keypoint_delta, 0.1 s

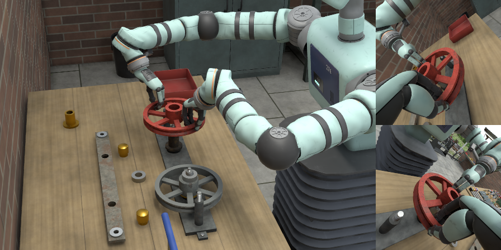R -95 837 1437, 0 100 0, 69 0 -72, 4, tips 13 32 104, 18 49 106, 5 50 105. L 20 836 1315, 0 100 0, 70 0 -72, 4, tips 14 -32 104, 18 -49 105, 5 -49 105. Base. Camera 970, 0 53 85, 100 0 0

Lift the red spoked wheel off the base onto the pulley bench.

R538498494504500498496500503t509543465i497467479m499484491 L529498486495499502504500498t507457466i498532479m499518490 B500500500
